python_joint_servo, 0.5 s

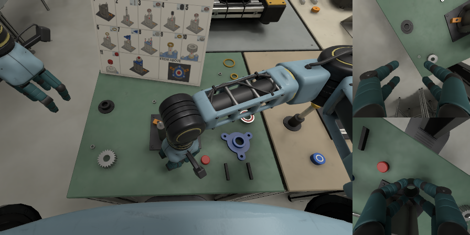R joints 81 22 -97 129 77 -88 -12, 265 -14 60, 0 0 -100, -50 87 0, 10, tips 19 -14 130, 19 12 130, -19 12 130, -19 -12 130. L joints 103 78 -86 126 -77 102 -70, 369 291 216, 0 0 -100, -50 -87 0, 48, tips 19 32 131, 19 -32 131, -19 -32 131, -19 32 131. Torso joints 657. Base. Camera 119 0 540, 49 -1 -87, -3 -100 0
right.servo_j([1.412, 0.382, -1.690, 2.259, 1.338, -1.528, -0.206])
right.gripper.move(0.010)
right.move_thumb(0.019, -0.014, 0.130)
right.move_index(0.019, 0.012, 0.130)
right.move_middle(-0.019, 0.012, 0.130)
right.move_ring(-0.019, -0.012, 0.130)
left.servo_j([1.799, 1.355, -1.493, 2.195, -1.352, 1.782, -1.226])
left.gripper.move(0.048)
left.move_thumb(0.019, 0.032, 0.131)
left.move_index(0.019, -0.032, 0.131)
left.move_middle(-0.019, -0.032, 0.131)
left.move_ring(-0.019, 0.032, 0.131)
torso.move(0.657)
base.move(0.000, 0.000, 0.000)

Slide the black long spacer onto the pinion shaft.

right.servo_j([1.435, 0.382, -1.649, 2.270, 1.388, -1.556, -0.202])
right.gripper.move(0.000)
right.move_thumb(0.019, -0.008, 0.128)
right.move_index(0.019, 0.003, 0.126)
right.move_middle(-0.019, 0.002, 0.126)
right.move_ring(-0.019, -0.002, 0.126)
left.gripper.move(0.049)
left.move_index(0.019, -0.033, 0.131)
left.move_ring(-0.019, 0.033, 0.131)
